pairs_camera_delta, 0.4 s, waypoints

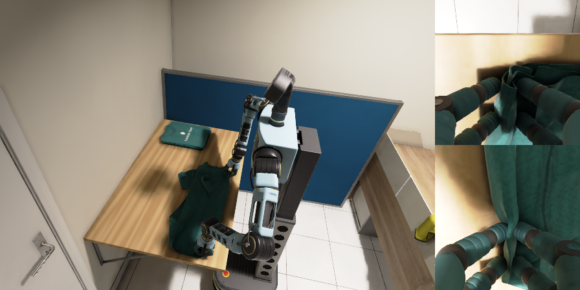R 79 193 1758, -28 73 63, -94 -33 -4, 0, tips 18 -5 132, 19 11 133, -19 10 133, -19 -7 133. L -71 532 1318, -18 76 63, -97 -26 3, 13, tips 18 16 131, 19 -13 131, -19 -15 132, -19 14 131. Base. Camera 1259, 8 -78 -62

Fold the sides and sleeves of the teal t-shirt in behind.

R: position x=+0 y=+0 z=+0 thumb thumb_x=+0 thumb_y=+33 thumb_z=-24 index index_x=+0 index_y=-46 index_z=-37 middle middle_x=+0 middle_y=-45 middle_z=-38 ring ring_x=+0 ring_y=+45 ring_z=-40 | L: position x=-5 y=+0 z=+1 rotation rx=+0.4 ry=-1.2 rz=+0.8 grip=-13 thumb thumb_x=+0 thumb_y=-7 thumb_z=+0 index index_x=+0 index_y=+9 index_z=+0 middle middle_x=+0 middle_y=+9 middle_z=-1 ring ring_x=+0 ring_y=-9 ring_z=-1 | base forward=+0 left=+0 turn_left=+0.0
